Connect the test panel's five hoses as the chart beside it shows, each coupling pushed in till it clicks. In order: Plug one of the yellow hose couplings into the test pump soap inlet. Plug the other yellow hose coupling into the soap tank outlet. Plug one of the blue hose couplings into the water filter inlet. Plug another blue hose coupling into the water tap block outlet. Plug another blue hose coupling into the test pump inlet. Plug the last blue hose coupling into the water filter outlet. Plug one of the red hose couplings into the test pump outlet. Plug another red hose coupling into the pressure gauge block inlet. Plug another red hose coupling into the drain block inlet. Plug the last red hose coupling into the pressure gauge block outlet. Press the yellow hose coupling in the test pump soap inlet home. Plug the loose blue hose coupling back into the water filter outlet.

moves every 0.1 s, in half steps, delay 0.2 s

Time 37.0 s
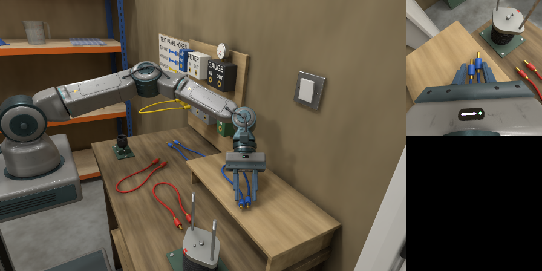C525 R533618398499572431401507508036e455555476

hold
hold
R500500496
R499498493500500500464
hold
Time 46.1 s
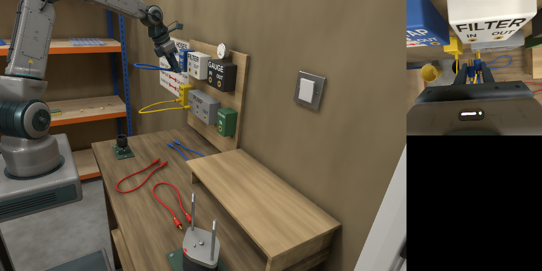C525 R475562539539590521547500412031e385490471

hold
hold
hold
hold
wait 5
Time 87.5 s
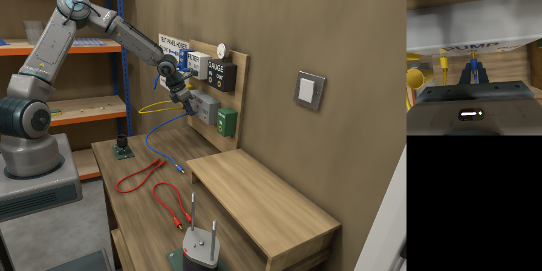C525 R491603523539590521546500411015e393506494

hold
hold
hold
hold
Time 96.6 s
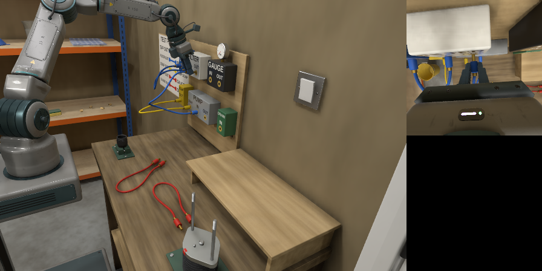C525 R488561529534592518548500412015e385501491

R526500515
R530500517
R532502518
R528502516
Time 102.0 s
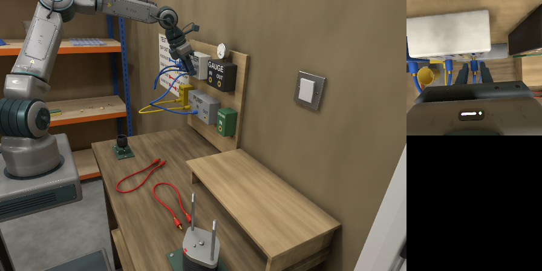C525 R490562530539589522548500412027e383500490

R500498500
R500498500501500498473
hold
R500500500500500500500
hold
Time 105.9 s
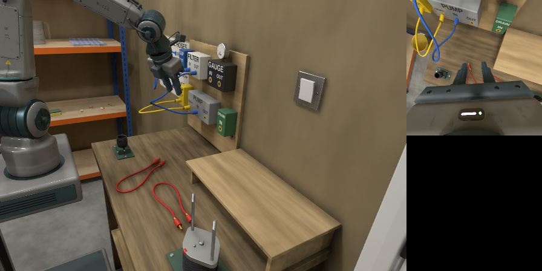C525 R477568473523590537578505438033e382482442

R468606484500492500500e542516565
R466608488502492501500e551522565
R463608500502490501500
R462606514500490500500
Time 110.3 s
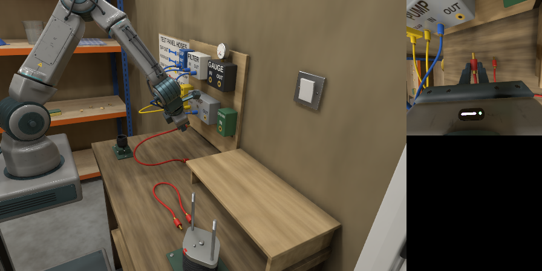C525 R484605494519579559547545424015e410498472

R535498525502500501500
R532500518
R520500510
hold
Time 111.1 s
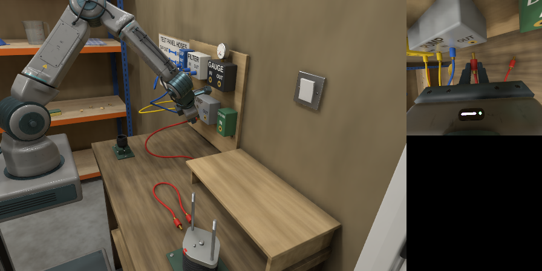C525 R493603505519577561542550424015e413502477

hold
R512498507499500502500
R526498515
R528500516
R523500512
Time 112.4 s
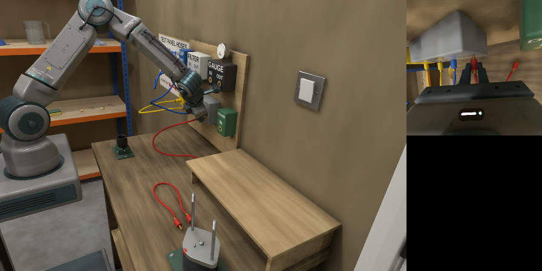C525 R501603509518578560541550424015e418507480

R521500511
R525500513
R526500515
hold
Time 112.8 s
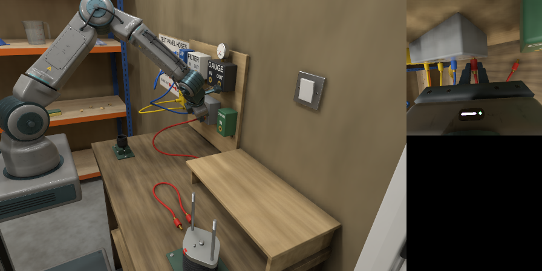C525 R502603510517578560541550424015e419508480

R518500510
R506500502
R494500498
R493500497
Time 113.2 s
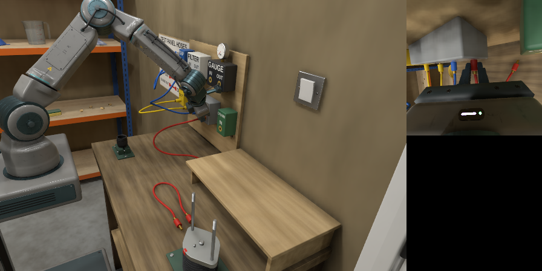C525 R502603510516578560541550424015e419509481

hold
hold
hold
R493498495499500502518
hold
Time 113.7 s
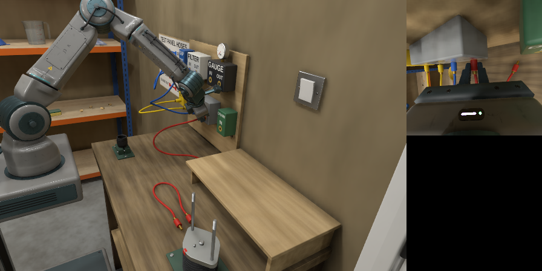C525 R502603510519577561541550424015e418507480

hold
R500502500
R498490490
R492466473
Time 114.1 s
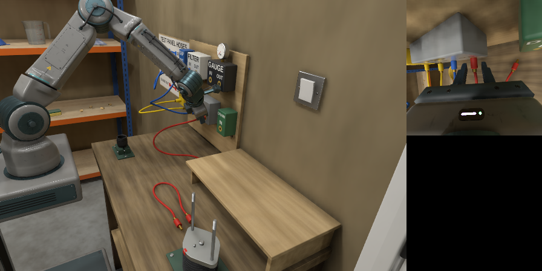C525 R501603509518578560541550424033e418507480

R480470450497502501500
R464504431494506504500e480478481
R462546425488512508500e491494496
R473576430483520510500e507512514
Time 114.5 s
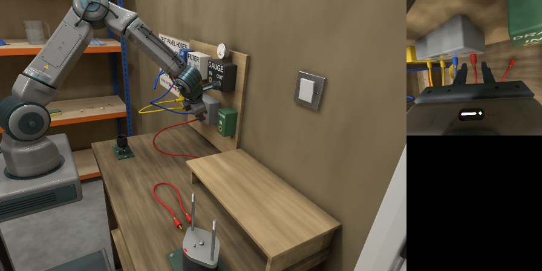C525 R499598503518578560540550423033e415503476

R502590444475528513500e523536538
R539590464469536517500e535562562
R557576483469536513500
R551556491475530509500
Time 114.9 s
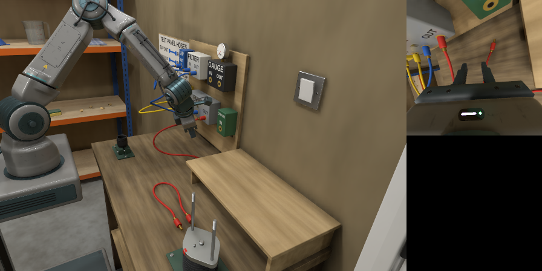C525 R494612489520586547524542413033e416505479

R533532494483520504500
R516514498
R504502502498502499500
hold
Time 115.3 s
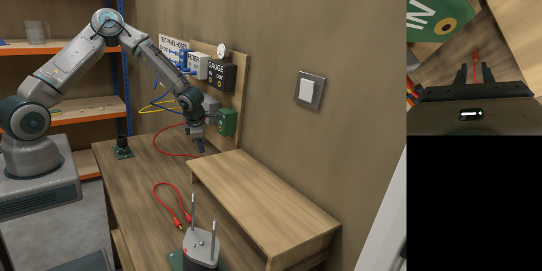C525 R504625486520595525501526403033e422518490

hold
R504524506502502501497
R507548514501502503495
R508560516
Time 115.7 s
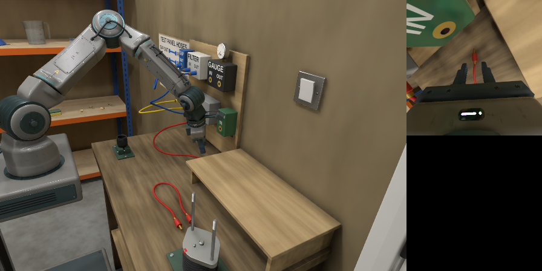C525 R504625486521595524500525403033e422519491

R508556516499502502500e521542517
R505546513e515536515
R504534510e511524509
R501518503
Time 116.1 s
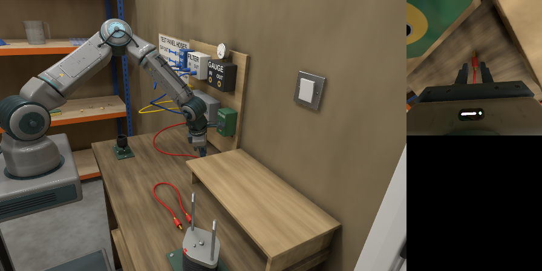C525 R506637489520595524498525403028e427527493

hold
R500500500
hold
R500500500500500500472
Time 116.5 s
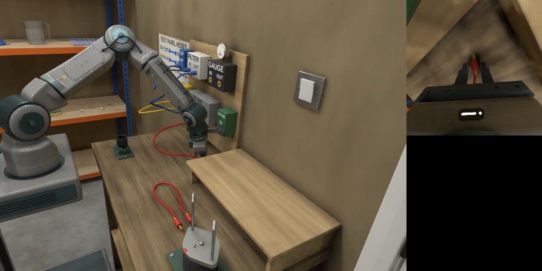C525 R507641490520595524498525403028e429530495

hold
hold
hold
R500494500
R498472499
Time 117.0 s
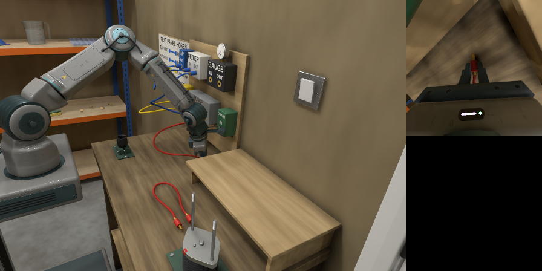C525 R507641490520595524498525403015e429530495

R494448498502498501500
R475432492505492498500
R452428486510488496500e459428470
R429428479515484495500e451418456
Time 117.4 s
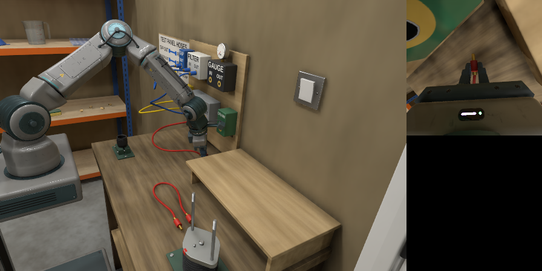C525 R505634490519595525499526403015e427526493

R418430474516480494500e448414439
R417426476516476492500e442414430
R423418483519476491500e439420424
R440406492517480490500e435428423
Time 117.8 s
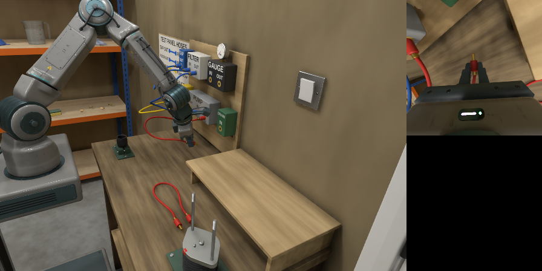C525 R490618485521590538514536408015e416509484

R462394502515482491500e433438426
R489388515514484493500e444454437
R511388526511486494500e456470451
R524392532509490495500e467480465
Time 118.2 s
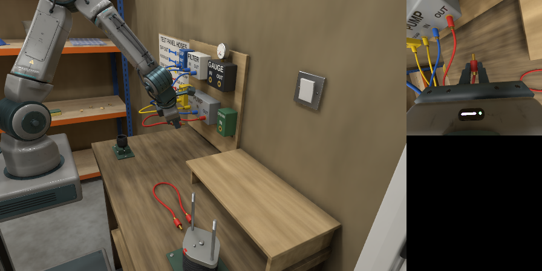C525 R479597485521583552530545416015e402492467

R529392534507492494500e478488475
R531398535507492494500e488494486
R534410534508494497500
R539440531505496498500
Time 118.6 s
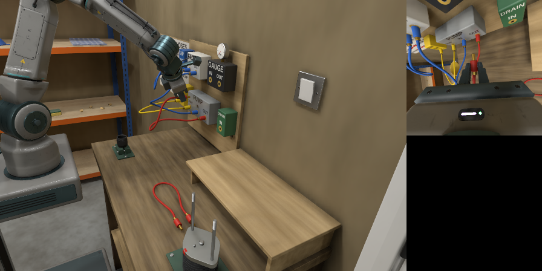C525 R484573492520579558538548421015e394487459

R542472529
R542492524
R535498519
R520500510
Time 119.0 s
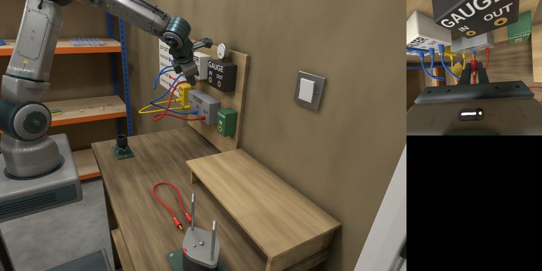C525 R493562498520577561541550423015e396489461

hold
hold
R500500500
R504500502
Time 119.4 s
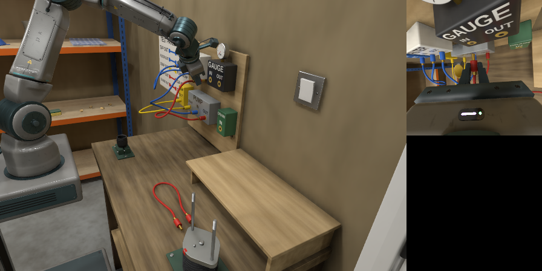C525 R496562500520577561541550424015e400491465

R514498508
R523498516
R527500518
R525500513
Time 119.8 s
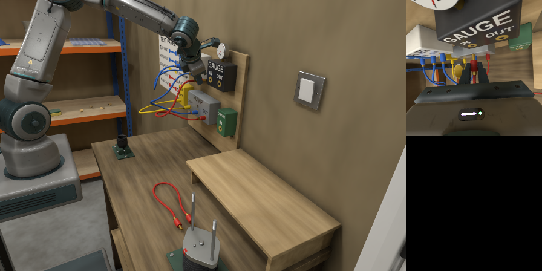C525 R498562501520577561541550424015e401492466

R521498511
R520500510
R513500510
Re502504510
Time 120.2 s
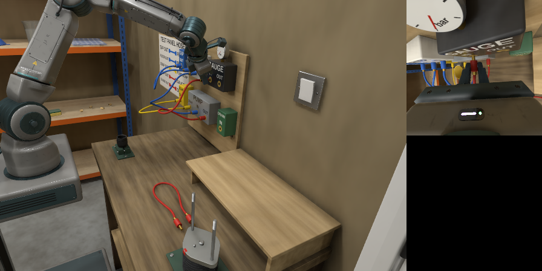C525 R503562504519577560541550423015e406495469

R505500504
hold
R507500505
R514500508
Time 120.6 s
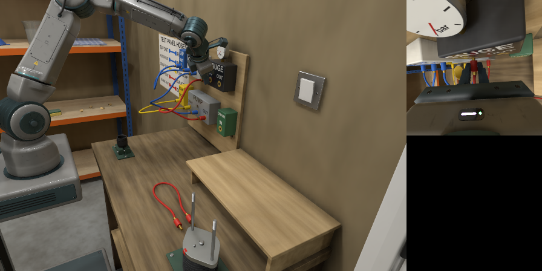C525 R504562504519577560541550423015e407496471

R521500511
R525500513
R527500513
R521500511
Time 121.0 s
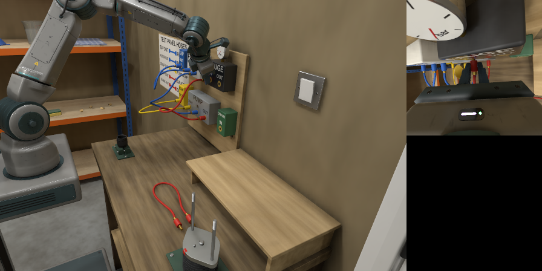C525 R505562505518578560541550424015e409497471

R520500510
R509500504
R496500498
R495500496
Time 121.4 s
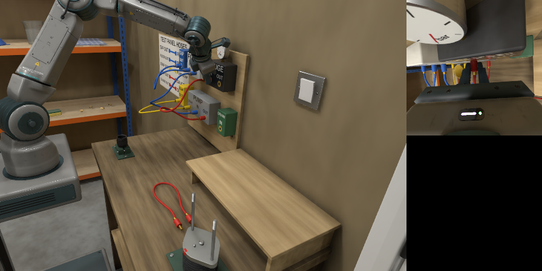C525 R505562505518578560541550424015e410498472

hold
hold
R497500497499500502518
hold
hold
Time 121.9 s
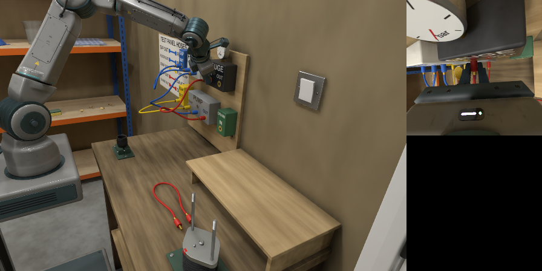C525 R505562505520577561541550424015e408496470

hold
R496488490
R489464469500502500500
R485466437496508505500
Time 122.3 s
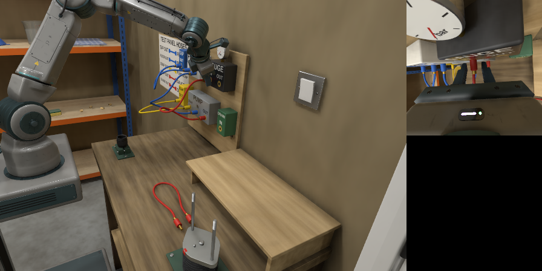C525 R505562504520577561541550423033e408496470

R484494409488520512500e482486481
R488524393481532518500e485492494
R489544387476538520500e493498501
R489556382474540520500e499502508
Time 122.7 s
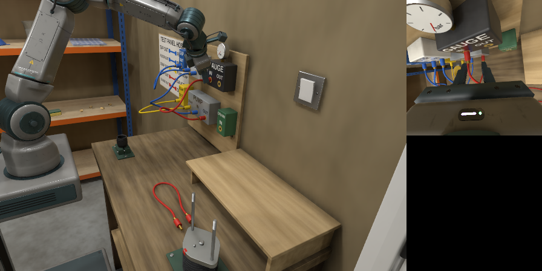C525 R502557492521580556533548419033e404493466

R488562384475544518500e505508515
R488568389474546515500e510514524
R490574394473546513500e517522533
R492584399475546509500e526530541
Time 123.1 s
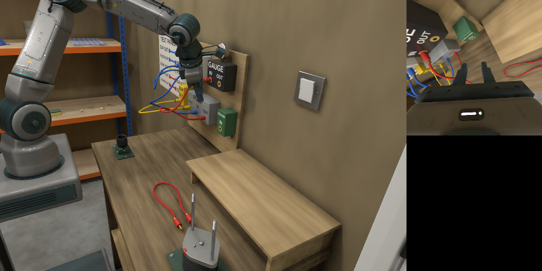C525 R499568467522591535499536407033e403493467

R492590406476548505500e534538549
R491594412475548503500
R492598416476548501500
R494600417476546496500
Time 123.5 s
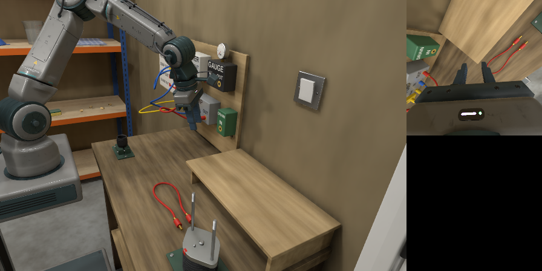C525 R497586445523597510464518408033e408499475

R494598417476546494500e553570550
R492594421475546492500e553578548
R491592423477544488500e554580538
R492582432481538488500
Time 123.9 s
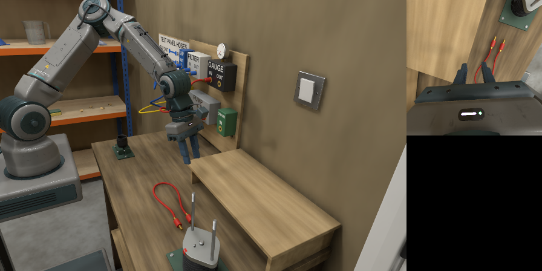C525 R495607426523596484434504425033e419511485

R495562446485528489500
R496540468490518494500
R496516488495508496500
hold
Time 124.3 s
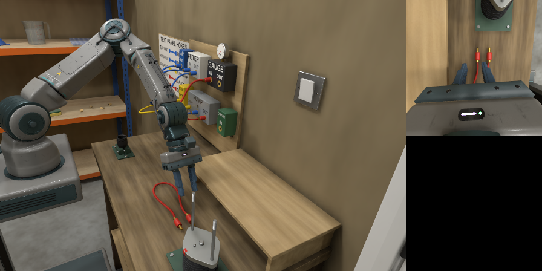C525 R493624412523590464416500446033e430526491

hold
R502500501
R503514497500502500500
R505536489498504499500
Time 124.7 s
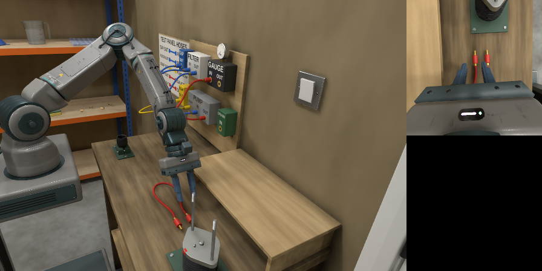C525 R492626410523589461414500449033e431528491

R506552485496506498500
R506558485496506498500e532540496
R505552487498504499500e531538493
R505542489e524524489
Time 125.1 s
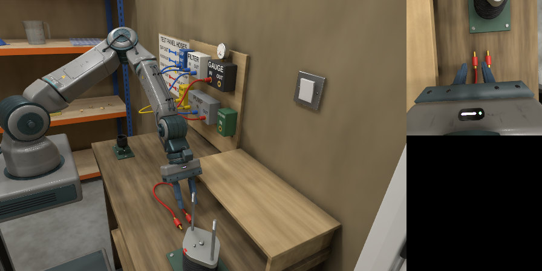C525 R493633408523588459413500452033e435532490

R503526493e516512487
R503510497e507504494
Re503500497
hold
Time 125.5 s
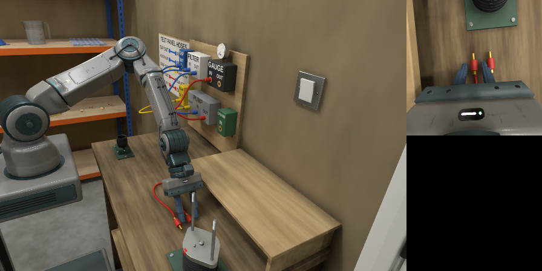C525 R494642406522588458412500453033e440538489

hold
R503504499500500500466
hold
R501504498
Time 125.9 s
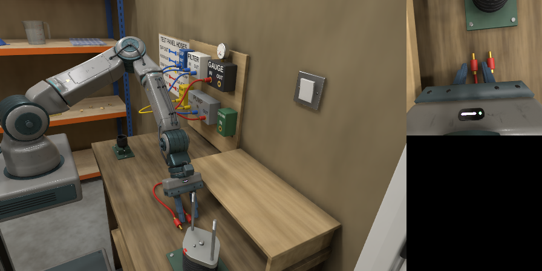C525 R494642406522588458412500453033e440538489

hold
R499488497
R499460497
R502432505504496502500
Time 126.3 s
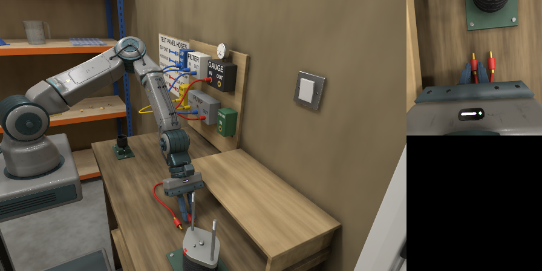C525 R494642406522588458412500453015e440538489

R504418512507488505500
R506410518510482508500e464442492
R508404523513476510500e461436484
R508400527513472510500e461434475
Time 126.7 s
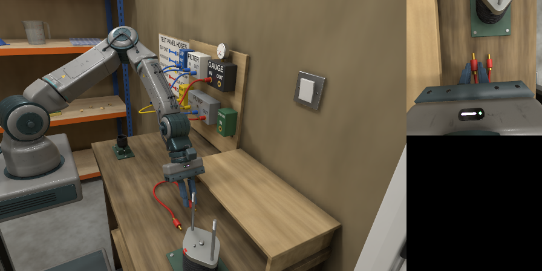C525 R495627407522590462415499448015e435530489

R508398527516470509500e461434469
R510398528516470509500
R511400526514472508500
R508400527515472506500
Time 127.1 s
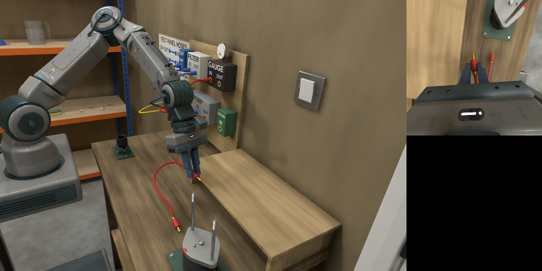C525 R497605413523595478428501431015e426516484

R508400527516470504500
R508398527516470503500e470456457
R510400528516470503500e475464457
R509400530515470500500e478468454
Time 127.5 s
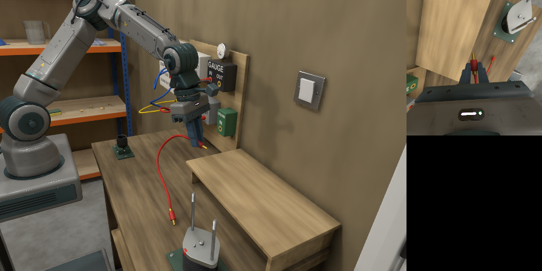C525 R499583420522597493445507417015e418504475

R508398527515470500500e482470455
R508398527516470498500e488476456
R510400528516470498500
R510400528517470496500
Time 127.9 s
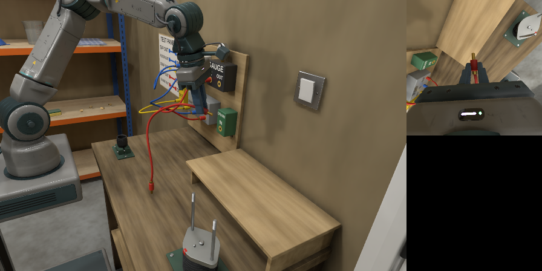C525 R501560426522597509465517408015e412496466

R513398531518470494500
R522404535516470494500
R537412541514472493500
R554428551514476493500
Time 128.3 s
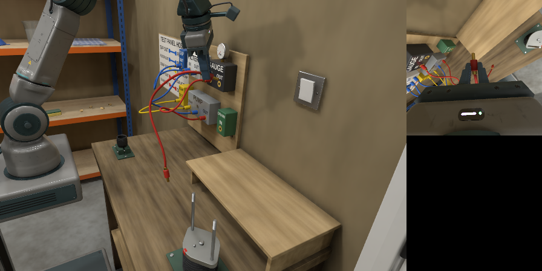C525 R504538432521594526487529405015e412493456

R569446557513480495500
R579466559511484494500
R586486560509488493500
R575516560509488493500
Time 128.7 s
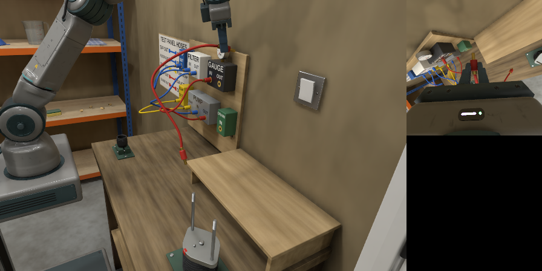C525 R516523443520591537506537407015e424499450

R558552557511486494500e544542510
R532576548509488493500
R501590533507490494500
R477596519504492495500
